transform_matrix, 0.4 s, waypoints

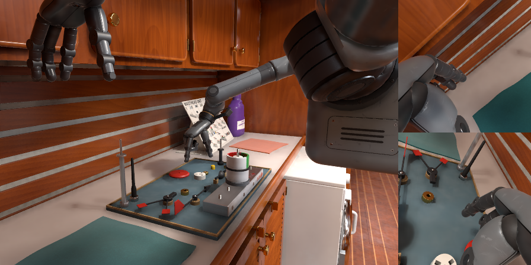R 558 -240 101, -12 7 -99, 48 88 1, 64, tips 16 -9 123, 29 101 125, 6 44 75, -13 40 67. L 428 334 397, 1 0 -100, -100 0 -1, 96, tips 17 13 122, 29 -106 123, 6 -107 125, -18 -107 121. Base. Camera 47 630 390, 49 -85 -20, -87 -50 -1
right matrix: -0.870 0.479 -0.116 0.558 0.473 0.878 0.074 -0.240 0.137 0.009 -0.991 0.101; gripper: 0.064; thumb: 0.016 -0.009 0.123; index: 0.029 0.101 0.125; middle: 0.006 0.044 0.075; ring: -0.013 0.040 0.067
left matrix: -0.001 -1.000 0.006 0.428 -1.000 0.001 -0.002 0.334 0.002 -0.006 -1.000 0.397; gripper: 0.096; thumb: 0.017 0.013 0.122; index: 0.029 -0.106 0.123; middle: 0.006 -0.107 0.125; ring: -0.018 -0.107 0.121
base: 0.000 0.000 0.000

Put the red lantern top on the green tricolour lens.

right matrix: -0.801 0.594 -0.071 0.662 0.590 0.804 0.073 -0.263 0.100 0.016 -0.995 0.054; thumb: 0.017 -0.009 0.123; index: 0.028 0.101 0.125; middle: 0.006 0.044 0.074; ring: -0.013 0.040 0.066
left matrix: -0.001 -1.000 0.005 0.428 -1.000 0.001 -0.003 0.334 0.003 -0.005 -1.000 0.397
